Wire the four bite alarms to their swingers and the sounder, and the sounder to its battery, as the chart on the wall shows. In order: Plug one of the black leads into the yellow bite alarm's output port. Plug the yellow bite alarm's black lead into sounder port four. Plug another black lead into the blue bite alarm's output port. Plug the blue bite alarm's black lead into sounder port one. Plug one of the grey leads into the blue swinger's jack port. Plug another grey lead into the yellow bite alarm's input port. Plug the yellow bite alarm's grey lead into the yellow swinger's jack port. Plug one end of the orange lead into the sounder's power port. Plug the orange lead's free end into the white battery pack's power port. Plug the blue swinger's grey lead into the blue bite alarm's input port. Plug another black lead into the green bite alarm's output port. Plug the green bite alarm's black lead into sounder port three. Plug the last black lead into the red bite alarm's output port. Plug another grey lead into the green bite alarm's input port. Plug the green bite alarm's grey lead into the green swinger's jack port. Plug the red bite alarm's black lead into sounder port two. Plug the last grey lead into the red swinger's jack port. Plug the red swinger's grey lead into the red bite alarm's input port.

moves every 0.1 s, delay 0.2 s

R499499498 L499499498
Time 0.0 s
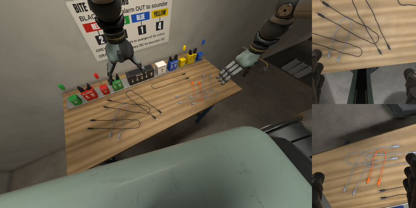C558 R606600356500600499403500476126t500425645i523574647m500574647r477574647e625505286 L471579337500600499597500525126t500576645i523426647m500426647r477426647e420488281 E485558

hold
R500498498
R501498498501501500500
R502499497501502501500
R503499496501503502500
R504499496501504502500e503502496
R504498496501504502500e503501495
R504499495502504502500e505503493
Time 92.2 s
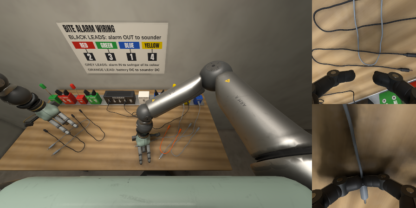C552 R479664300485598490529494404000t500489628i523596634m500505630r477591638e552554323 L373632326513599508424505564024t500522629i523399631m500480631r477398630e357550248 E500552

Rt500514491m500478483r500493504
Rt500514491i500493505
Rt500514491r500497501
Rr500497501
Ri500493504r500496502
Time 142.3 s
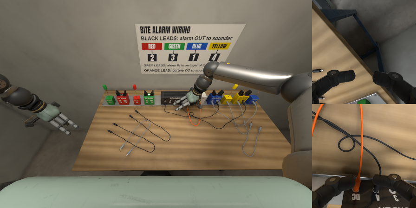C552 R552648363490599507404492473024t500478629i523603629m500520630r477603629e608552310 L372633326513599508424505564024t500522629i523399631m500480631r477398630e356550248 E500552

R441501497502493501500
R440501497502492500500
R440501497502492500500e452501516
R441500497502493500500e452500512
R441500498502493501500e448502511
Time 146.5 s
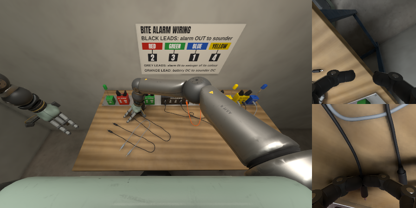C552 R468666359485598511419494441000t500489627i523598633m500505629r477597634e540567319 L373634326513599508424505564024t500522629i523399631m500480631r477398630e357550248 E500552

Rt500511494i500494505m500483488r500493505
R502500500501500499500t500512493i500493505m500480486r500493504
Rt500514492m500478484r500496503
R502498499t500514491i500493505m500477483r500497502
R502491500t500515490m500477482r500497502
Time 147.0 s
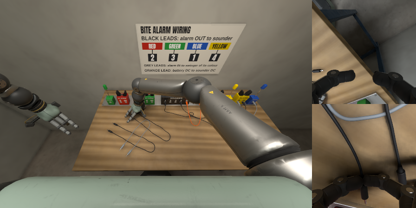C552 R467666359485598510420494441000t500489628i523595636m500505630r477587641e540567319 L373633326513599508424505564024t500522629i523399631m500480631r477398630e357550248 E500552

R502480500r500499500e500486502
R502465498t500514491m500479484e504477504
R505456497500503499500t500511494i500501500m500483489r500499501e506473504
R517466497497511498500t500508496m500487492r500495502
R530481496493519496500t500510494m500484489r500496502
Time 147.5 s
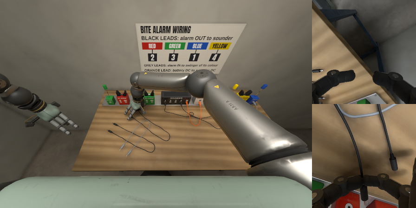C552 R469652358486598511418495442000t500490629i523586642m500505631r477586642e543558321 L373633326513599508424505564024t500522629i523399631m500480631r477398630e357550248 E500552

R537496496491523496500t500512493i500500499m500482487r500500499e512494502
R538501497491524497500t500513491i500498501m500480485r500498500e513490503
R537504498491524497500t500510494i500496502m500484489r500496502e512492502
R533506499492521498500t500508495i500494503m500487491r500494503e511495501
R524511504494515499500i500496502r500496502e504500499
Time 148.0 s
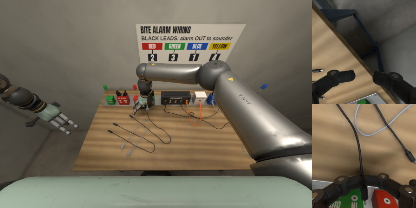C552 R487649357495600500402495481000t500490629i523585642m500505631r477580644e552553323 L373633326513599508424505564024t500522629i523399631m500480631r477398630e357550248 E500552

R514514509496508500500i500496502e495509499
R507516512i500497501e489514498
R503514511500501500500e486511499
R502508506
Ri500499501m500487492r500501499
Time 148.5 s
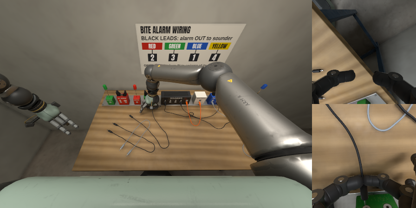C552 R494656362496600494400495497000t500490629i523579645m500505631r477577646e551556322 L373633326513599508424505564024t500522629i523399631m500480631r477398630e357550248 E500552

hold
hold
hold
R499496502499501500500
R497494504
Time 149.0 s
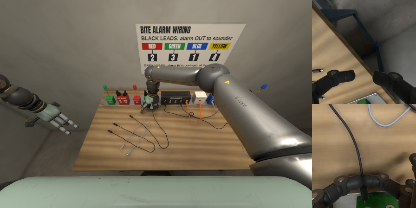C552 R494657363496600495400495497000t500490629i523578645m500505631r477577645e551556323 L373633326513599508424505564024t500522629i523399631m500480631r477398630e357550248 E500552

R498497505500501501500
R501501505
R503501505
R502498506
R501495507i500501499m500486491
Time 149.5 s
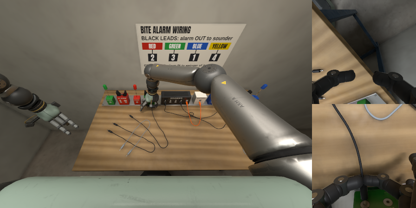C552 R493657365495600494400494499000t500490629i523578646m500505631r477578645e548557322 L373633326513599508424505564024t500522629i523399631m500480631r477398630e357550248 E500552

R501494509502499500500t500510493m500484488
R502495510504499500500t500512492i500500499m500481486
R504496512507499500500t500513491i500499500m500479484
R505496512509500500500t500515490m500477482
R504497511509501500500t500516488m500475479
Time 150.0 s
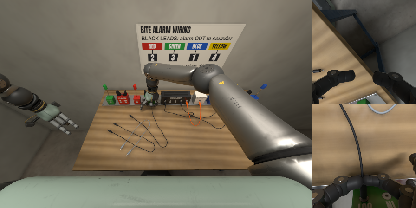C552 R493655369495600498400495497000t500489630i523578645m500506632r477578645e548556323 L373633326514599508424505564024t500522629i523399631m500480631r477398630e357550249 E500552

R504496511507501501500
R503496510t500516488
R501497504500500500500
R499498498499499500500
R499498497
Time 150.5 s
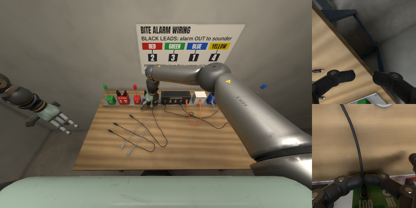C552 R493656370495600504400495496000t500490630i523578645m500506632r477578645e551556324 L373633327513599508424505564024t500522629i523399631m500480631r477398630e357550250 E500552

hold
R500498498500500500500
R500498498
hold
hold
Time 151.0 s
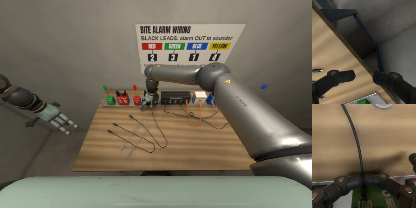C552 R493656368495600503400495496000t500490630i523578645m500506632r477578645e551555323 L373633326513599508424505564024t500522629i523399631m500480631r477398630e357550248 E500552

Rm500475480 L512501502500496500500
R500498498t500510492i500507497m500483486r500507497 L525503505500491500500
Rt500499498i500514492m500500495r500514493 L539506509501485500500
R500496497t500490499i500519489m500513498r500518489 L550507512501481500500
R501487494t500489499i500514491m500515499 L556508514501479500500
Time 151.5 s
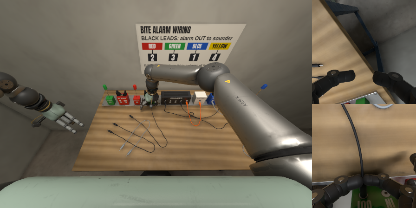C552 R493656368495600503400495496000t500489630i523583642m500506631r477584642e551555322 L382635329512599510416505554024t500522629i523399631m500480631r477398630e358549251 E500552

R504478490t500488500i500512491m500514501r500512491 L559509515501478500500
R515471485501498500500t500494500i500507494m500506501 L558510515501478499500e515495543
R528469481501496500500t500498500 L559509515501478499500e519495547
R544478480501495500500r500503498e551482498 L560509514501478500500e525497552
R555491481500493500500t500501500e554487494 L557508514501479500500
